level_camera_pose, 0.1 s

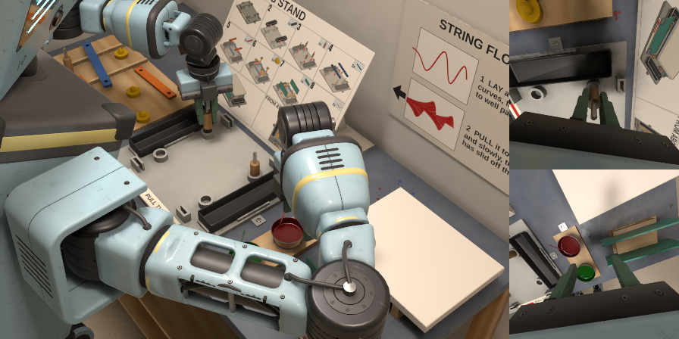R 72 848 758, 0 100 0, 43 0 -90, 62. L -110 931 1137, 0 100 0, 95 0 30, 19. Base. Camera 995, 0 69 72, 100 1 0
R518712440500600500543500410062 L472733534500600500595500530019 B500500500

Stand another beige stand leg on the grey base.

L472734534501600500595499530010
